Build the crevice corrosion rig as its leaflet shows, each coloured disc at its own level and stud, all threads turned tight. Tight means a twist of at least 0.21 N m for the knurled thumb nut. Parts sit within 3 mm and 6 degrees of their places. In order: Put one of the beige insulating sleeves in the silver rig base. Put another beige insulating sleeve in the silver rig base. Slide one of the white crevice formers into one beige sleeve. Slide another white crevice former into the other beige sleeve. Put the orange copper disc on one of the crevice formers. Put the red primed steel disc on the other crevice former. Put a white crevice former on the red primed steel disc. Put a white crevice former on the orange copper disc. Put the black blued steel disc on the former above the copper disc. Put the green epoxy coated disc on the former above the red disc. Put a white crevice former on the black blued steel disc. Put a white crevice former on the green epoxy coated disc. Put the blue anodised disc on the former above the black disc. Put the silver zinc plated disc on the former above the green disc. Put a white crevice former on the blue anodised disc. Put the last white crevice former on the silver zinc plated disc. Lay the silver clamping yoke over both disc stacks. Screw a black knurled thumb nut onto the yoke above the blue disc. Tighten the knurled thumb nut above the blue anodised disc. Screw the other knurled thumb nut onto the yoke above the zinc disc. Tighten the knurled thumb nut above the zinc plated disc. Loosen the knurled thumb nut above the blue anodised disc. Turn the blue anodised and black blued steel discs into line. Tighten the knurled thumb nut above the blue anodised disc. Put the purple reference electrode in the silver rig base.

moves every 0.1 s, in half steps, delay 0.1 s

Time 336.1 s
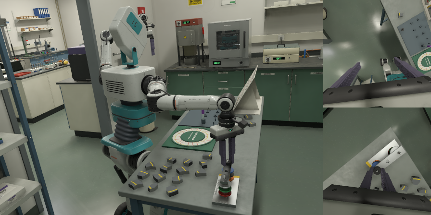C519 R551650485500600501406500465028e484585517 L464564749500600500572500431128e400523721

R501500496498540499500e503504499
R501500496498552499500
R501500496498536499500
R501500496498514499500
hold
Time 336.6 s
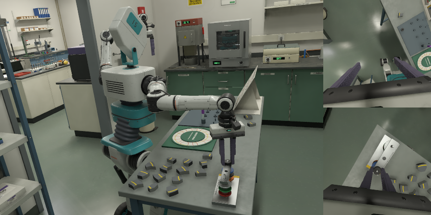C519 R551650485500600501400500499028e484586517 L464564749500600500572500431128e400523721

hold
R501500496497522501500
R501500496497546501500
R501500496498552499500
R501500496498552499500e503504499
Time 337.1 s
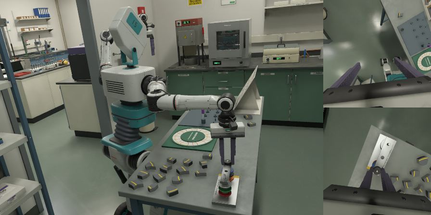C519 R551650485500600500401500516028e484585517 L464564749500600500572500431128e400523721

R499500496498554499500
R499500496500550500500
R499500496500532500500
hold
hold
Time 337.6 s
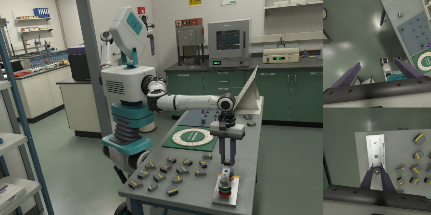C519 R551650485500600500417500556028e484585517 L464564749500600500572500431128e400523721

R499500496499522502500
R499500496499540502500
R499500496500528500500
R499500496500510500500
hold
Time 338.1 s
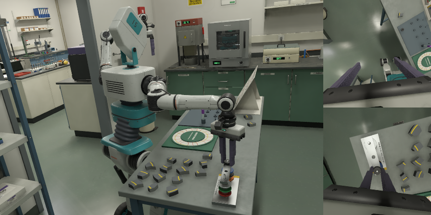C519 R551650485500600500430500571028e484585517 L464564749500600500572500431128e400523721

hold
R499500496500522500500e503506499
R499500496500540500500
R499500497500528500500
R499500497499510502500
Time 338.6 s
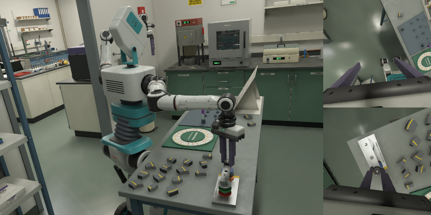C519 R551650485500600500441500581028e484585517 L464564749500600500572500431128e399522721

hold
hold
R499500497500522500500
R499500497500540500500
R499500497500530500500
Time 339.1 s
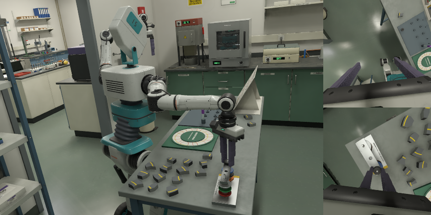C519 R551650484499600500450499587028e484585517 L464564749500600500572500431128e399522721

hold
hold
R499500497500454500500e500506500
R499500497500406500500
R499500497500388500500
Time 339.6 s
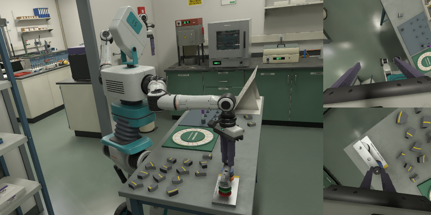C519 R551650485499600500441499581028e484585517 L464564749500600500572500431128e400523721

R499500497500386500500e496502501
R499500496500386500500
R501500496500386500500
R501500496500386500500e497504501
R501500496500386500500
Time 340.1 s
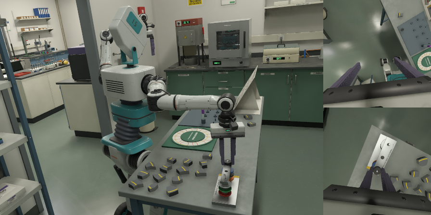C519 R551650485500600500401500489028e484585517 L464564749500600500572500431128e399522721

R501500496500386500500
R501500496501386498500e500502500
R501500496501386498500
R503498497501386498500e500504500
R503498497501386498500
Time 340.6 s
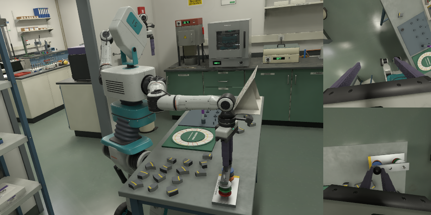C519 R551650484499600501452500412028e484585517 L464564749500600500572500431128e400523721

R503498499501386498500
R503498499501386498500e503504499
R503498499503386499500
R503498499503386499500
R503498499503386499500e502502501
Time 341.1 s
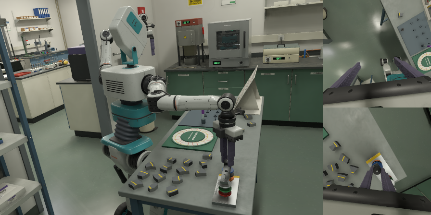C519 R551650484499600500562501422028e484585517 L464564749500600500572500431128e399522721

R502498501502386501500
R502498501500392500500
R502498501500422500500
R500498500500456500500e500506500
R500500500500480500500
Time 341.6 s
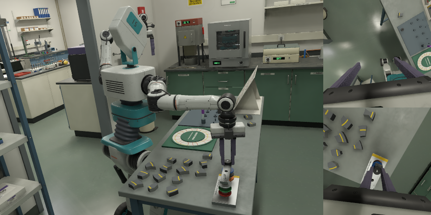C519 R551650484499600500600501495028e484585517 L465564749500600500572500431128e400523721

hold
hold
R500500500500500500515
hold
hold
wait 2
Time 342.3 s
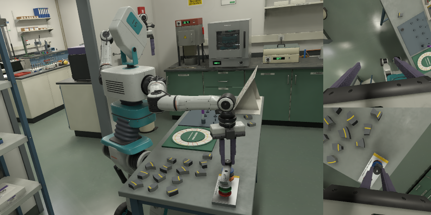C519 R551650484499600500600501504034e484586517 L465564749500600500572500431128e400523721

hold
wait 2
R500500500501514498500
R500500500501530498500
R500498500500536500500
R502500501500536500500
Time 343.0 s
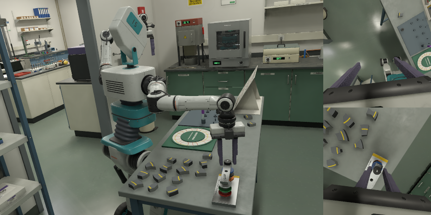C519 R551650484500600501599500489043e484586517 L464564749500600500572500431128e400523721

R502500501500534500500
R499500497500532500500
R495502488500520500500
R490506478
R487508468
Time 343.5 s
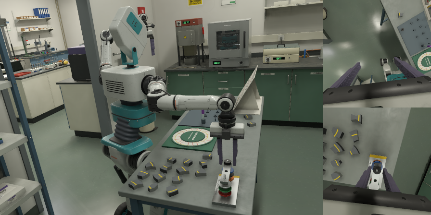C519 R551650483500600501593500464043e484585517 L464564749500600500572500431128e400523721

R486510460e506512500
R486510460
R488508467
R492504480
R496500492
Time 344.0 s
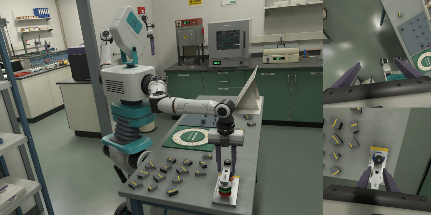C519 R547652473500600501593500464043e487587517 L465564749500600500572500431128e399522721

R499500497
hold
R500500500498500499496
hold
hold
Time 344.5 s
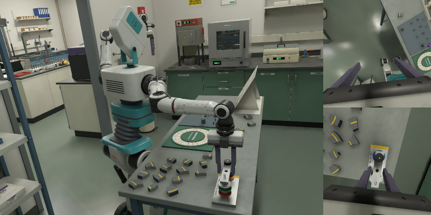C519 R547653472500600500593500464043e486587517 L465564749500600500572500431128e399522721

hold
hold
R500500500500500500496
hold
R500500500500500500496
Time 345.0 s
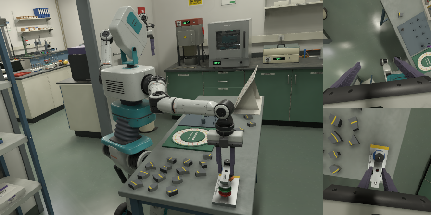C519 R547652472500600500593500464035e486587517 L464564749500600500572500431128e399522721

hold
R500500500500500500496
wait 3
R500500500500500500496
hold
hold
R502500501
hold
hold
R501500503500500500510
hold
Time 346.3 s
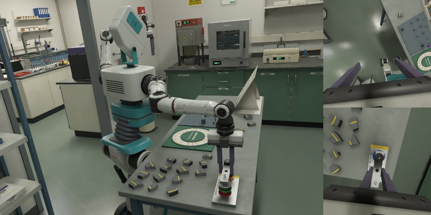C519 R547652472500600500593500465030e486587517 L464564749500600500572500431128e399522721

R500500500
hold
hold
hold
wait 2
R505498512
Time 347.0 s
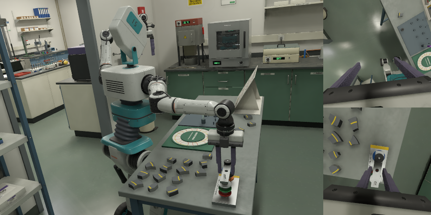C519 R547652473500600500594500465040e486587517 L465564749500600500572500431128e399522721

R507496523
R512492533
R515492538
R515492538
R512492533
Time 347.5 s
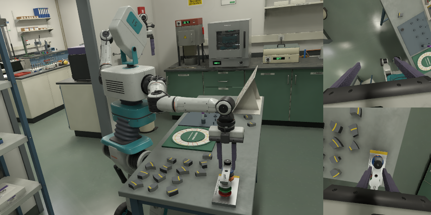C519 R550651480500600500593500465040e484586517 L465564749500600500572500431128e399522721

R508496521502500501500
hold
R502500501
hold
hold
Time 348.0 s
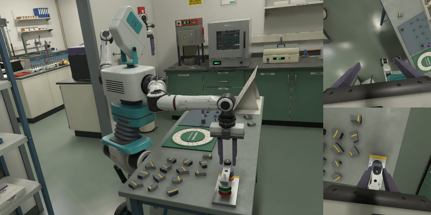C519 R551650484500600500593500464040e484585517 L465564749500600500572500431128e399522721

R500500500500500500491
hold
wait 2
R500500500500500500491
hold
R502500501500500500491
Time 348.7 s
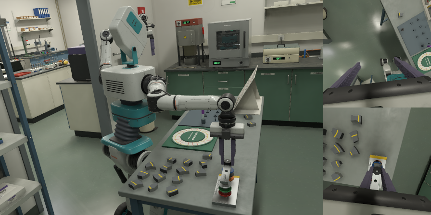C519 R551650484500600500593500464028e484585517 L464564749500600500572500431128e399522721

hold
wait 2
R500500500500546500500e500506500
R500500500500592500500
R502500501500606500500
R502500501500604500500e500502500
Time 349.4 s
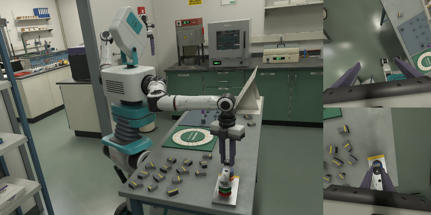C519 R551650484500600501561501421028e484585517 L464564749500600500572500431128e400523721

R503500499500588500500
R503500499500570500500
R503500499500562500500
R503500499498562499500e496504501
R503500499498562499500
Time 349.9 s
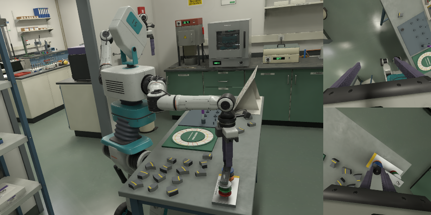C519 R551650484500600500495500400028e484586517 L464564749500600500572500431128e399522721

R503500499500560500500
R503500499500560500500
R503500499501562498500
R503500499499562497500e501504498
R501500498498560499500
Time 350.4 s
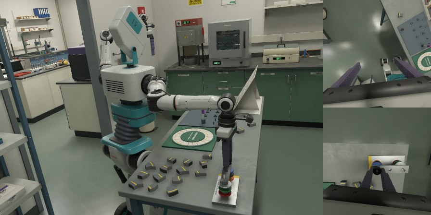C519 R551650484500600500440500420028e484586517 L464564749500600500572500431128e399522721

R503500499500560500500
R503500499500562500500
R501500498498562499500e496502501
R501500498498562499500
R501500498498562499500
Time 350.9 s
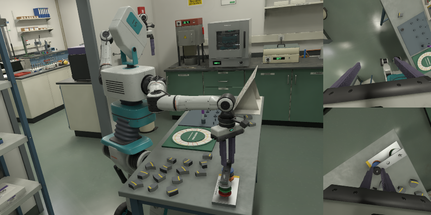C519 R551650484500600500408500461028e484586517 L464564749500600500572500431128e400523721

R501500498500560500500
R501500498500560500500e500506500
R501500498500562500500
R501500498498562499500
R501500498498558499500
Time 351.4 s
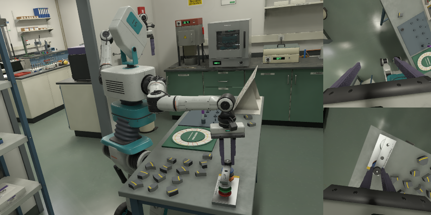C519 R551650484500600501402500518028e484586517 L464564749500600500572500431128e400523721

R501500498500536500500
hold
hold
R501500498500522500500
R501500498500546500500
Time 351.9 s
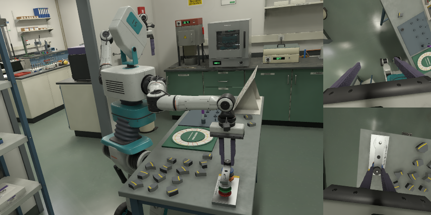C519 R551650484500600500411500545028e484585517 L464564749500600500572500431128e400523721

R501498498500554500500e500506500
R501498498500554500500
R501498498500552500500
R501498498500550500500
R501498498500532500500
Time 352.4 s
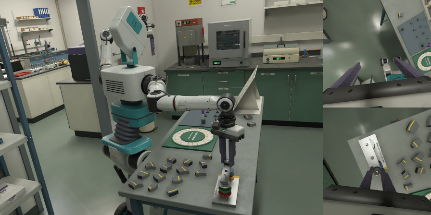C519 R551650484500600500443500582028e484586517 L464564749500600500572500431128e400523721

hold
hold
R501498498499522502500
R501498498499540502500
R501498498500528500500
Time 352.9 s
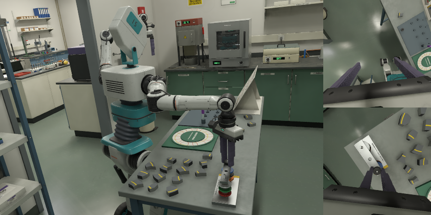C519 R551650484500600500460500592028e484585517 L464564749500600500572500431128e400523721

hold
hold
R501498498500522500500e497506501
R501498498500540500500
R501498498500528500500
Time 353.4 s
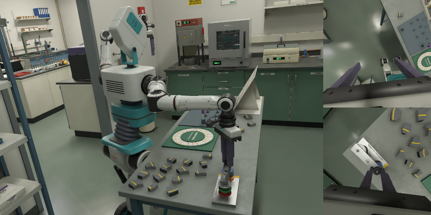C519 R551650484500600500478500598028e484586517 L464564749500600500572500431128e400523721

R501498498500510500500
hold
hold
R501498498500522500500
R501498498500540500500
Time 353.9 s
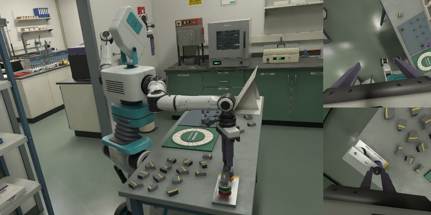C519 R551650484500600500489500599028e484586517 L465564749500600500572500431128e400523721

R501498498500528500500
R501498498500510500500
hold
hold
R501498498498500499511
hold
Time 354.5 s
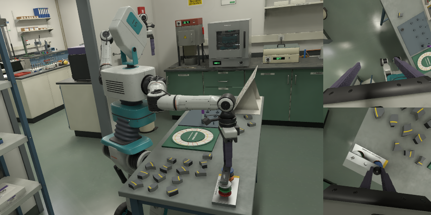C519 R551650484500600500502500600028e484585517 L465564749500600500572500431128e400523721

hold
hold
hold
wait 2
R500500500500452500500e496506501
R500500500500406500500
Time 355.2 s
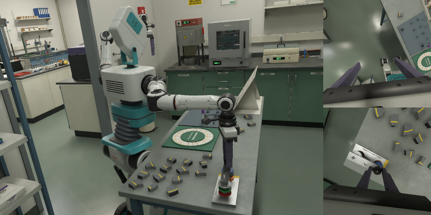C519 R551650484500600500502500600039e484585517 L465564749500600500572500431128e400523721

R500502500502390501500
R500502500500388500500e503506499
R502500501500388500500
R500498500500390500500
R500498500500390500500e500500500
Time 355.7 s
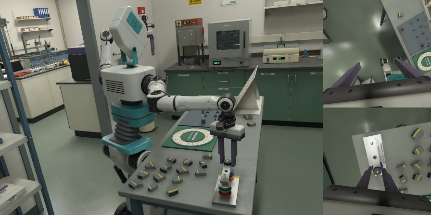C519 R551650484500600500412500547039e484585517 L464564749500600500572500431128e399523721

R500500500500394500491
R500500500500424500500
R500500500500458500500
R500500500500482500500
R500500500500496500491
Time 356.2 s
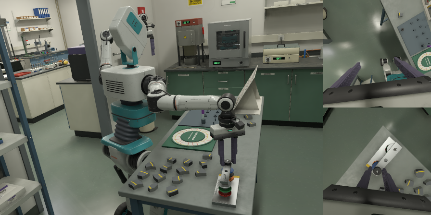C519 R551650484500600500402500478030e484585517 L464564749500600500572500431128e400523721

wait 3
R500500500500500500491
hold
hold
R500500500500520500500
R500500500500540500500e500504500
R500500500500546500500
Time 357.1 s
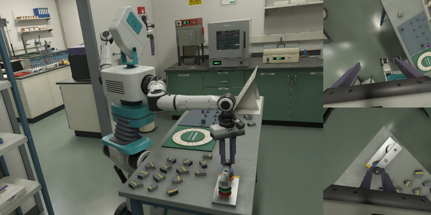C519 R551650484500600500401500488029e484585517 L464564749500600500572500431128e400523721

R502500501498546499500
R502500501498546499500
R502500501500546500500
R502500501500546500500e500506500
R502500501500542500500
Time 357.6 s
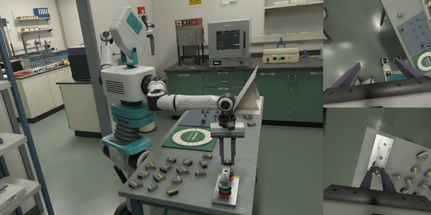C519 R551650484500600500404500526029e484585517 L464564749500600500572500431128e400523721

R502500501500526500500
R502500501500510500500
hold
hold
R502500501501522498500
